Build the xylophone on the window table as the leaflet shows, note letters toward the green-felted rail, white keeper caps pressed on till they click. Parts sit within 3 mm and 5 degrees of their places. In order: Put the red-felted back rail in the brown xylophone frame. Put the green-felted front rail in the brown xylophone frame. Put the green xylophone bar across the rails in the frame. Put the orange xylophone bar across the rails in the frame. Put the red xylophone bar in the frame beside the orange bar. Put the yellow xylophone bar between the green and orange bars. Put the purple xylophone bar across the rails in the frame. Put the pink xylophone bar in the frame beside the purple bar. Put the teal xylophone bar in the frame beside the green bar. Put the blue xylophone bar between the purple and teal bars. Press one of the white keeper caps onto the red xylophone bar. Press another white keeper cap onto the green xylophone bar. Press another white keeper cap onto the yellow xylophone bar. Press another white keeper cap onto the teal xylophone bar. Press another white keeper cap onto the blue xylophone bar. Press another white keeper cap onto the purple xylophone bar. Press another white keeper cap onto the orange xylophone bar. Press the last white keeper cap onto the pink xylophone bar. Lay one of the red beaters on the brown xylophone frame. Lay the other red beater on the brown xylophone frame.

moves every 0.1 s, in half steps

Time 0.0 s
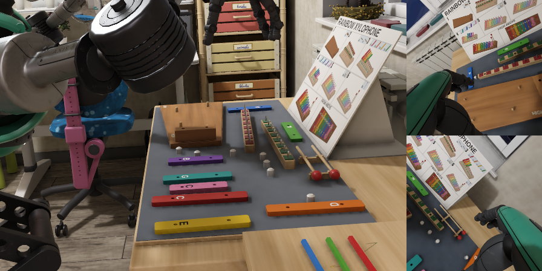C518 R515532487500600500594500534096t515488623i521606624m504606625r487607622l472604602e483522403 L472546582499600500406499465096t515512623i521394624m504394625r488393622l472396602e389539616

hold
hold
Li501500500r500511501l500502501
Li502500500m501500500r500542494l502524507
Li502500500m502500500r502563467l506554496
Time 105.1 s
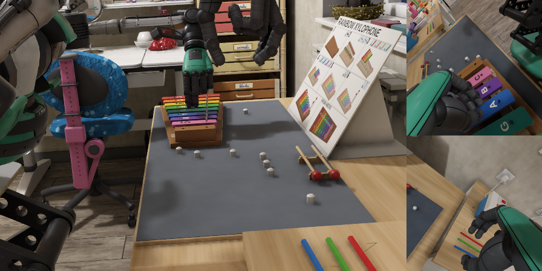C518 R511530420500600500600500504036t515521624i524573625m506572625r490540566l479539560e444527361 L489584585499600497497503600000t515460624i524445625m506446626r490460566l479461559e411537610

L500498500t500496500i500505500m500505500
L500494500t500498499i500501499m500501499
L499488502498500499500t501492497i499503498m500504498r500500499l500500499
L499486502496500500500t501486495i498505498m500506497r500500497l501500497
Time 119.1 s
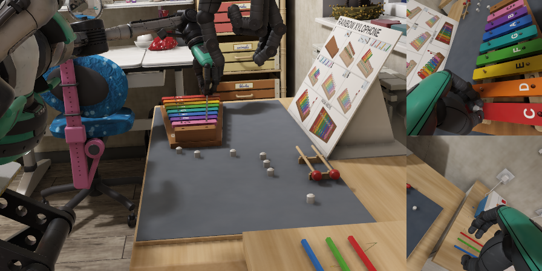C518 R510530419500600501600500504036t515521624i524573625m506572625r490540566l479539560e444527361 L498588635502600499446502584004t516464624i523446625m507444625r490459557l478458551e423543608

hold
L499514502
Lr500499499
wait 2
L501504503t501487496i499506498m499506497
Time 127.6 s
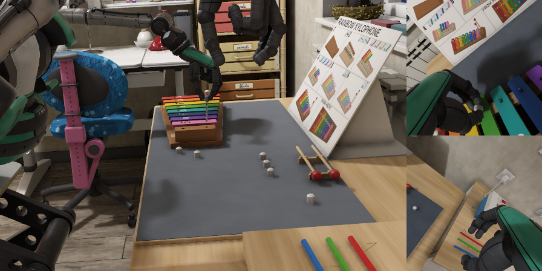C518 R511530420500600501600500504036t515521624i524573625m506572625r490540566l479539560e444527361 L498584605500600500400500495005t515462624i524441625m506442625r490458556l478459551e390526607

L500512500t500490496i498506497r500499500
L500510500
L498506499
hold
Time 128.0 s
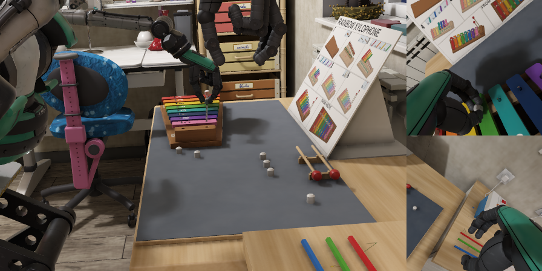C518 R511530420500600500600500504036t515521624i524573625m506572625r490540566l479539560e444527361 L498586605500600500400500495005t515462623i523441625m506442625r490457556l478459551e390526607

hold
hold
L500502500t502485495i499507498m500507497
L500506500t503481493i499509497m500509496
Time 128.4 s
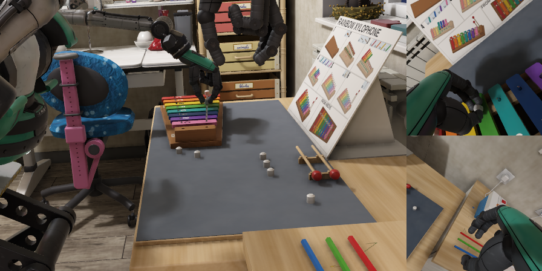C518 R511530420500600500600500504036t515521624i524573625m506572625r490540566l479539560e444527361 L498586605500600500400500495005t515462623i523441625m506442625r490457556l478459551e390526607

L500510500
L500512500
L500514500
hold
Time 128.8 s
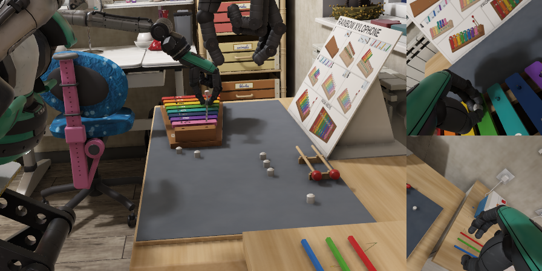C518 R510530419500600501600500504036t515521624i524573625m506572625r490540566l479539560e444527361 L498588605500600500400500495004t516461623i524442625m506443624r490457556l478459551e391526607

hold
hold
L500512500
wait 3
L500502500t501489496i499505498m500505498
Lt500498500i500501500m500501500
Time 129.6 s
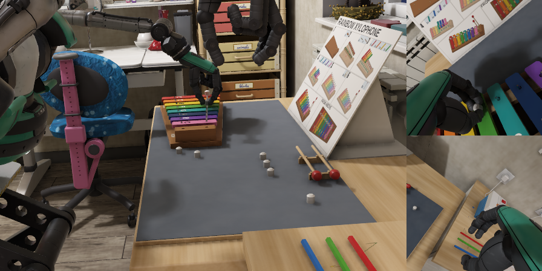C518 R510530419500600501600500504036t515521624i524573625m506572625r490540566l479539560e444527361 L498588605500600500400500495004t516462623i524441625m506443624r490457556l478459551e391526607

L500500500t500501500i500499500m500499500
L500496500t500501500i500499500m500498500
Lt500501499i500498500m500498500
Lt500502500i500497500m500497500
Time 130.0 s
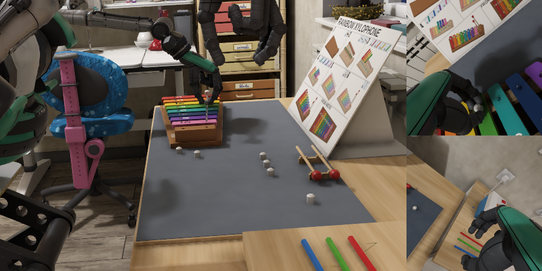C518 R511530420500600500600500504036t515521624i524573625m506572625r490540566l479539560e444527361 L498587605500600500400500495009t516465624i524440625m506441625r490457556l478459551e391526607

Lt500503500i500496500m500496500
Lt500503500i500498500
L500494500t500503500m500497500r500501502l500501502
L498476499t500505500i500498500m500497500r500500504l501502505
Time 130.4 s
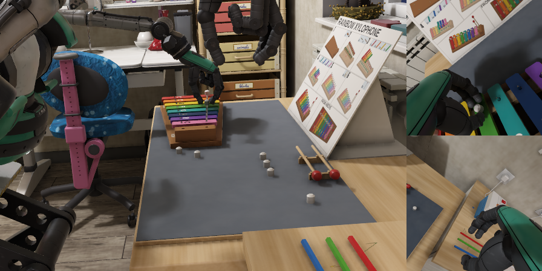C518 R511530420500600500600500504036t515521624i524573625m506572625r490540566l479539560e444527361 L498587605500600500400500495016t515468624i524437625m506437625r490457557l478459551e391526607

L497456493500504500500m500497500r500501504l500501504
L495458459500526500500m500498501r500503504
L492474419500550500500r500502504l500500502
L492490395500564500500i500499500r500501505
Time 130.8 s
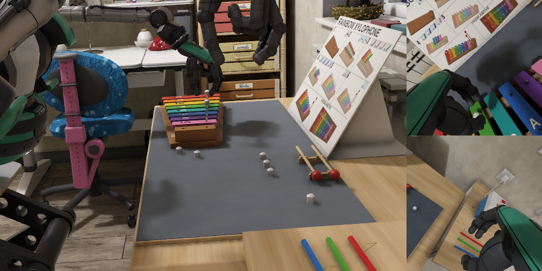C518 R511530420500600500600500504036t515521624i524573625m506572625r490540566l479539560e444527361 L497580597500600500401500512022t515472624i524435625m506434625r490460562l478460556e390526607

L490498389500566500500t500501501
L490500386500568500500l500500502
L490500386500568500500
L490500386500570500500
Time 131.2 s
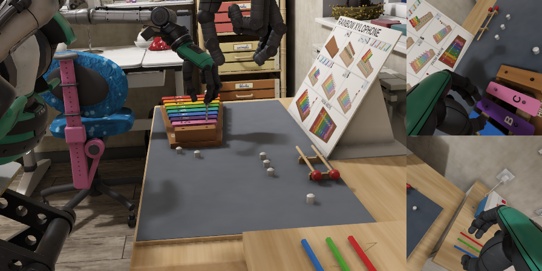C518 R511530420500600500600500504036t515521624i524573625m506572625r490540566l479539560e444527361 L495579575500600501417500556024t515473625i524434625m506434626r490460566l478460558e395529608

L490502386499568502500l501500501
L490500386499568502500
L489500388499568502500
L489502388500568500500l500501501
